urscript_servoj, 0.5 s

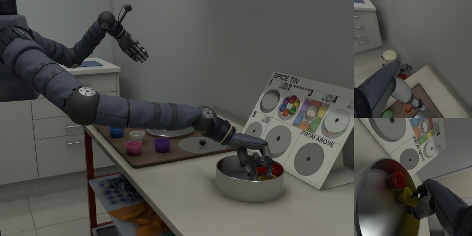R joints 48 57 -51 59 28 -35 22, 662 -626 56, 17 -47 -87, 96 -12 25, 12, tips 15 27 125, 15 64 126, 7 44 71, -10 41 62, -21 39 56. L joints 60 41 -40 119 33 -109 136, 590 218 289, 63 -43 -65, -31 -90 29, 96, tips 15 12 123, 21 -106 124, 4 -106 125, -13 -107 122, -28 -104 102. Torso joints 724. Base. Camera 92 -1460 501, 35 90 -28, 93 -36 0
servoj([0.8445, 1.0012, -0.8833, 1.0362, 0.4820, -0.6187, 0.3851]) # right
rq_move(224) # right
set_thumb([0.015, 0.027, 0.125]) # right
set_index([0.015, 0.064, 0.126]) # right
set_middle([0.007, 0.044, 0.071]) # right
set_ring([-0.010, 0.041, 0.062]) # right
set_little([-0.021, 0.039, 0.056]) # right
servoj([1.0443, 0.7085, -0.6951, 2.0792, 0.5787, -1.9037, 2.3730]) # left
rq_move(0) # left
set_thumb([0.015, 0.012, 0.123]) # left
set_index([0.021, -0.106, 0.124]) # left
set_middle([0.004, -0.106, 0.125]) # left
set_ring([-0.013, -0.107, 0.122]) # left
set_little([-0.028, -0.104, 0.102]) # left
set_torso([0.724])
set_base([0.000, 0.000, 0.0000])

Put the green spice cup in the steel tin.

servoj([0.7971, 1.1354, -0.8541, 1.4182, 0.5158, -0.7749, 0.4181]) # right
rq_move(225) # right
set_thumb([0.015, 0.029, 0.124]) # right
set_index([0.015, 0.066, 0.126]) # right
set_middle([0.007, 0.043, 0.074]) # right
set_ring([-0.010, 0.040, 0.065]) # right
set_little([-0.021, 0.039, 0.060]) # right
servoj([1.0444, 0.7081, -0.6954, 2.0780, 0.5785, -1.9030, 2.3725]) # left
set_base([0.000, 0.000, 0.0004])
